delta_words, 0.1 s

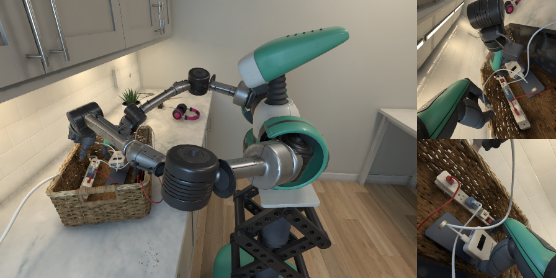R -359 508 796, 1 97 23, -100 3 -7, 54, tips 16 12 124, 24 81 125, 7 81 125, -10 43 56, -22 42 51. L -395 389 634, -42 91 0, 26 12 -96, 3, tips 15 -34 125, 16 -58 126, 7 -45 63, -10 -42 56, -22 -42 51. Base. Camera 1494, 0 47 88, 100 -1 0

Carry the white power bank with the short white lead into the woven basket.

R down 16 near 2 tipaway 0 close 15t502532492i498483498m499484496r500499500l500500500 L down 1 close 3t503475490i504525489m500501500r500500500l501501501 B500500500
